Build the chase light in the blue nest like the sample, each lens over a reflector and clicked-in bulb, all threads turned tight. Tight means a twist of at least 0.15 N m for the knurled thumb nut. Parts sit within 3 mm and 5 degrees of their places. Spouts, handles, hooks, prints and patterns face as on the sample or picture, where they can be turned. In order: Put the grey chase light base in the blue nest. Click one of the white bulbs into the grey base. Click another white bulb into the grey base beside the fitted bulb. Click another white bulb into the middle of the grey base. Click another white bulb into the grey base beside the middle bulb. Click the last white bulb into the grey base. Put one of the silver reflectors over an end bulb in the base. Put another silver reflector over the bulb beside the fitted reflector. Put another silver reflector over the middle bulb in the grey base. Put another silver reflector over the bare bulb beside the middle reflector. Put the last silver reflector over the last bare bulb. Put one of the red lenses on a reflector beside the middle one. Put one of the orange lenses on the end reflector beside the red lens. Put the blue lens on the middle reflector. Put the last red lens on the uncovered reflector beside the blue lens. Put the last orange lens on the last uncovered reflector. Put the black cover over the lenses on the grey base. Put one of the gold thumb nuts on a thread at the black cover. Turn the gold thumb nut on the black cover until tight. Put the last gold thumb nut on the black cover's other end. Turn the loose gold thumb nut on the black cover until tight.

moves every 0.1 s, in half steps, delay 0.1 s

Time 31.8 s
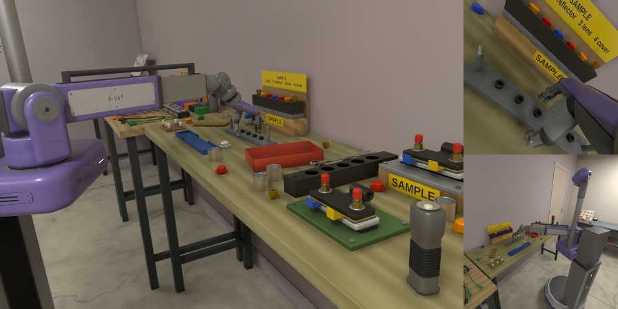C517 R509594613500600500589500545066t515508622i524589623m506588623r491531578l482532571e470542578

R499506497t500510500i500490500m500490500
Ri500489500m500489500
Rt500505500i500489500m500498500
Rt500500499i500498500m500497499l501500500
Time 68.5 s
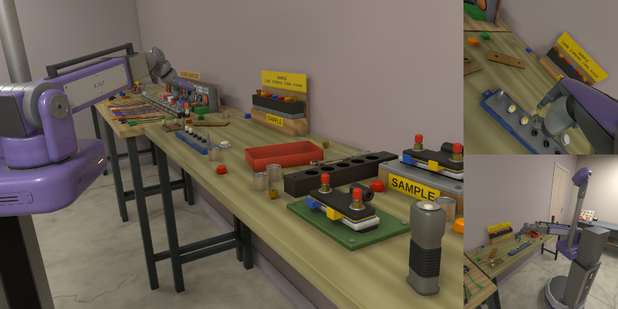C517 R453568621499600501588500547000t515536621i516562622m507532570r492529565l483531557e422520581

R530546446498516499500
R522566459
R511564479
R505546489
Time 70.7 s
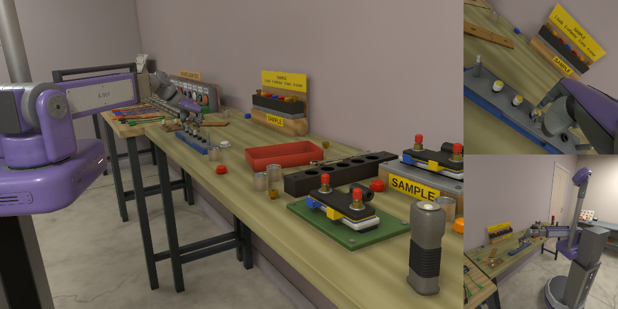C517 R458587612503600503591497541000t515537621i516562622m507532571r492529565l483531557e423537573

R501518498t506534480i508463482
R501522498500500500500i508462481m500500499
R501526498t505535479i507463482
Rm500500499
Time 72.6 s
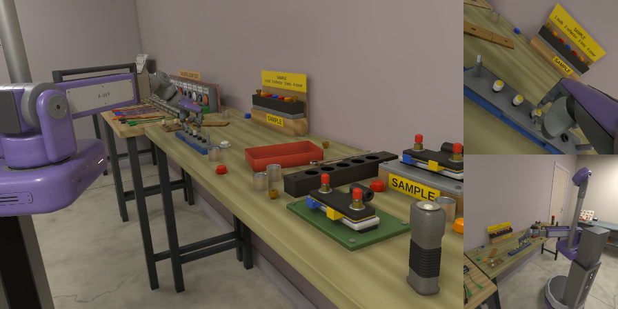C517 R458584612503600503591497541001t515534620i516567623m507532571r492529565l483531557e423533573

R470438553497494501500t500495501i499500500m500500506r499500503l500500506
R457458579497482501500m500502511r499499506l500500508
R450482594497470501500t500495501m500503508r499502508l500500505
R447496601498464504500i500501500m500501505r500502506l500500506
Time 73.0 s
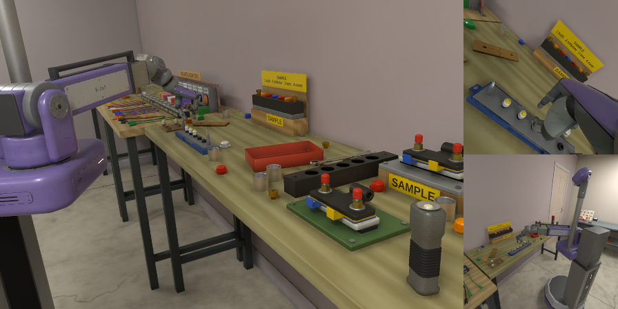C517 R451574625501600501587498549005t515530621i515567623m507533578r492529570l482531563e419526586

R447500601499464502500m499502507r500502505l500500505
R444502602501462503500
R442502601502462501500r500501503l500501502
R445502600502462501500m500501502l500501502
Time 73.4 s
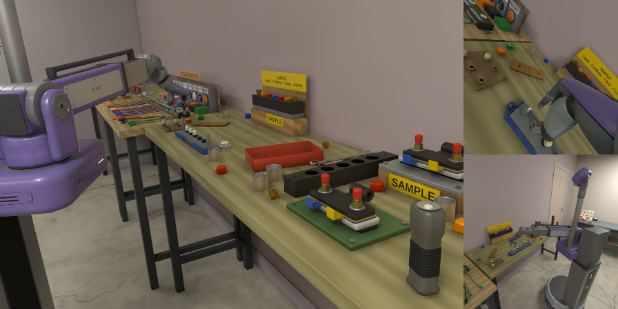C517 R440574647500600499572500570009t515528622i515567623m506535586r492531577l482531568e415525602

R445502600502462501500l500502503
R447502601502464501500
R444502602502464501500
R444502602502462501500
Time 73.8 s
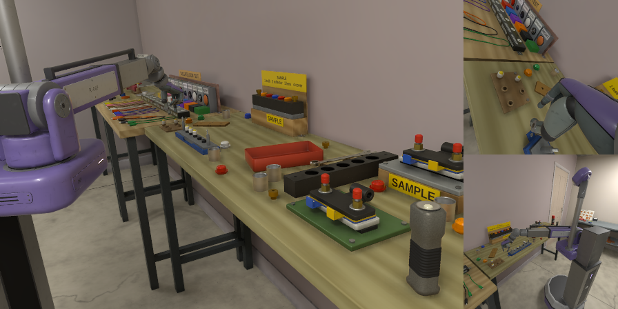C517 R429575668500600499551500586009t515528622i515567623m506536587r492532578l482532570e412526620

R444502602502462501500
R449510596502470501500
R456520586502482501500
R468528558502492501500
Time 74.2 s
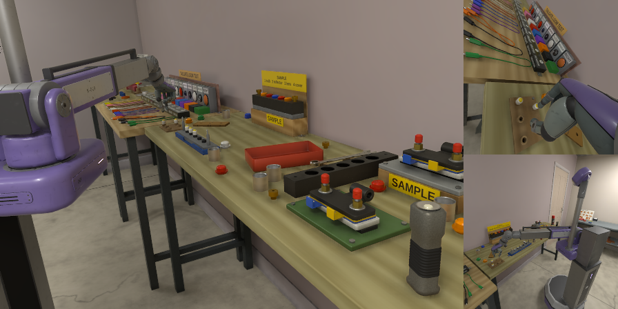C517 R418577689501600499530501595009t515528622i515567623m506536587r492532578l482532571e408527639

R483530530502496501500
R496522509
hold
hold
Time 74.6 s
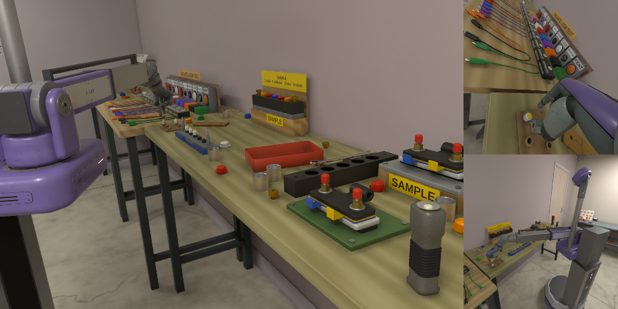C517 R414582696500600499527500596009t515528622i515567623m506536587r492532578l482532571e406531643

hold
hold
R499508497
R499518497
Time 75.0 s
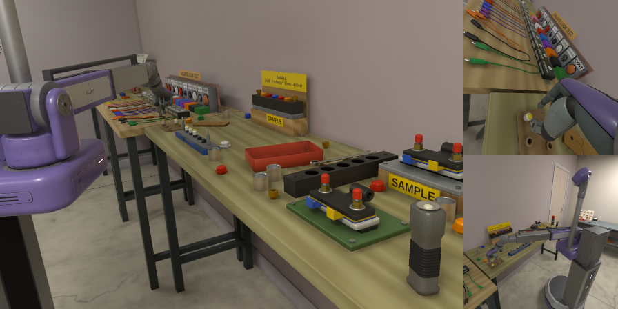C517 R414583695500600500527500596009t515528622i515567623m506536587r492532578l482532571e406532642

R499526497
R501528498
R501526498
R501520498t500501501i500497500
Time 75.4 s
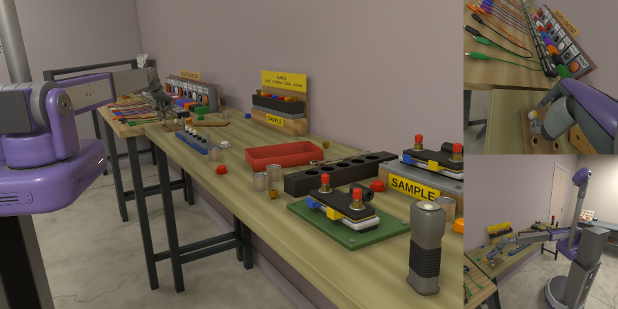C517 R414588695500600500527500596009t515528622i515567623m506536587r492532578l482532571e406537642

R501514498t500504500i501494499
R501510498
Rt500505500
Rt500504500i500501500
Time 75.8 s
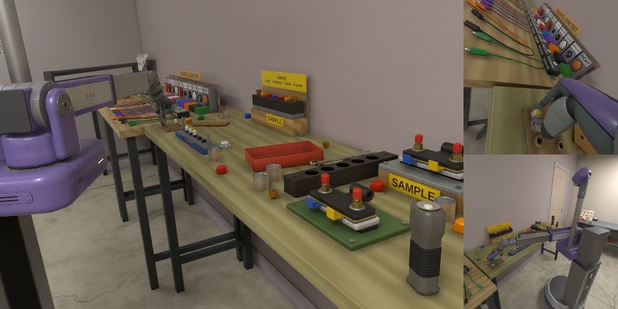C517 R414591695500600500527500596003t515531622i516562622m506536587r492532578l482532571e406539642

Rt500504500i499507501
Rt500500499i499506501
Rt500505498i500499500m500500499r500499498l500500499
Rt501510496i501489498m500498496r500499496l501499496
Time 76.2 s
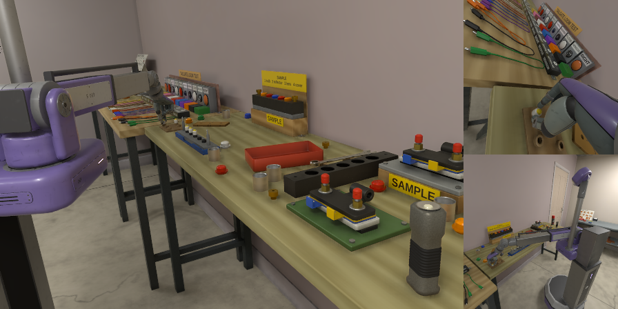C517 R414591695500600500527500596003t515534621i515567623m506536587r492532578l482532570e406539642

Rt500500501i500498500m500501500r499500500l500500501
R501498498t500498501m500500501l500500501
Rt500503499i500496499m500500501r499500500l500500501
Rt501510496i502489498m500498496r500499496l501499496
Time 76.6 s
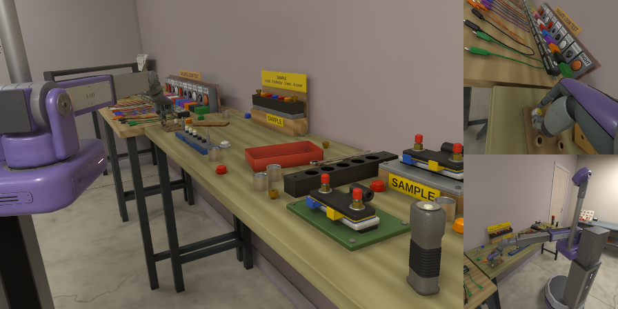C517 R414591695500600500527500596000t515535621i515565623m506536586r491531578l482532570e406539642

Rt501513495i502486497l502499496
Ri502488497m500498496r501499496l502500496
Rt501512496i502487497m500498496r500499496l502500496
Rm501499496r500499496l501500496
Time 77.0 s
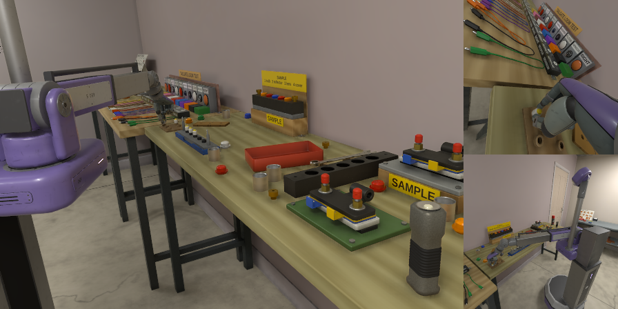C517 R414591695500600500527500596000t515536621i516563622m506533581r492530574l483531565e406540642

R501484498m501499496r500499496l501499496
R501462498m500499496r500499496l501500496
R508442482m500499496r500499496l501500496
R520428459m500499496r500499496
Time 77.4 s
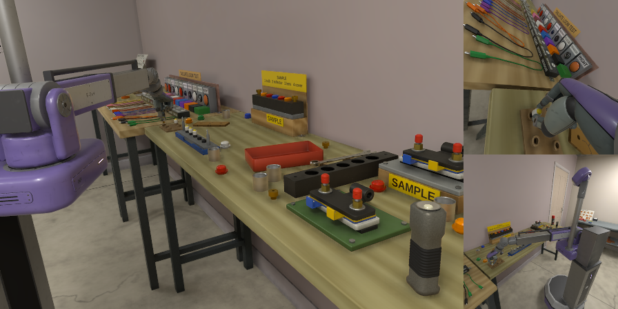C517 R414585694500600500527500596000t515536621i516563622m507532576r492529569l484531559e407534641

R534436432502508501500m500499496r500500496l500500498
R545456413502520501500m500500497r500500496
R550478402499530502500
R553484399497532501500t502513496m500501498r500500497
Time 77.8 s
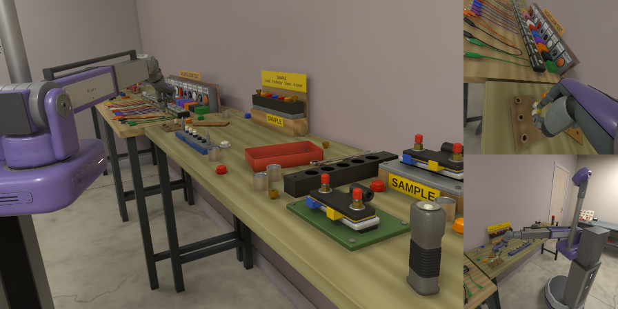C517 R423575678500600501539500592000t515536621i516563622m507532572r492529566l483531557e411526625

R553486399498532499500
R554486397498532499500
R554486397500532500500
R553486399498530499500
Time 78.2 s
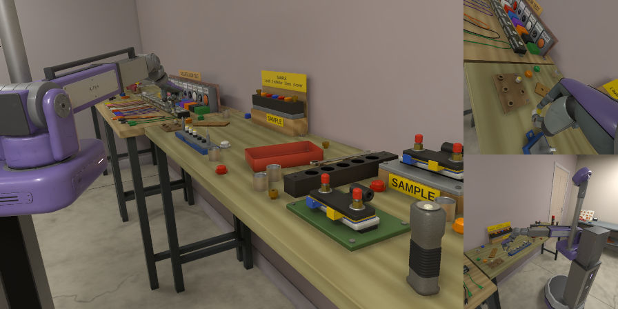C517 R434572657499600501559500581000t516536622i516563622m507532571r492529565l483531557e415524607

R554486397498532499500
R554486397498532499500
R554486397498532499500
R554486397498532499500
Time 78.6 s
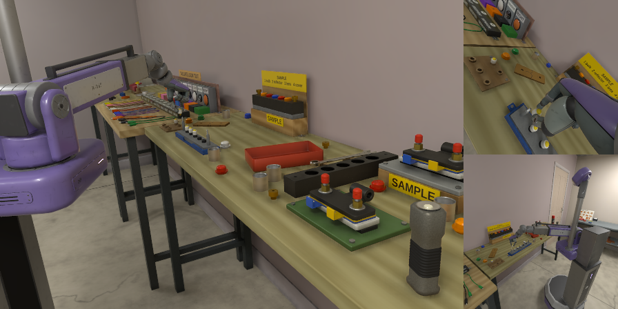C517 R445570636499600501575500566000t516536622i516563622m507532571r492529565l483531557e419522590

R554486397498532499500
R553486399498532499500
R554494397498530499500
R553506399498526499500
